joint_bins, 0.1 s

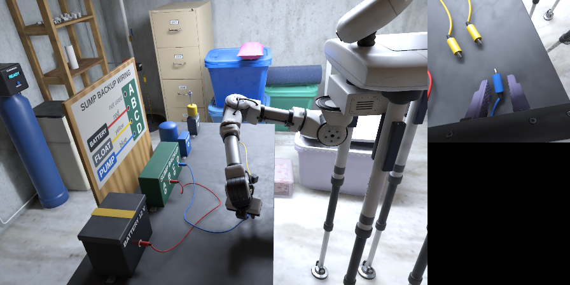R joints 12 105 -103 109 -69 99 22, 568 210 16, -15 -44 -88, -95 33 0, 30. Torso joints 599. Base. Camera 618 986 776, 5 -86 -51, -100 -2 -7

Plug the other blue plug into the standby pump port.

128 128 128 128 128 128 129 0 128 128 128 128
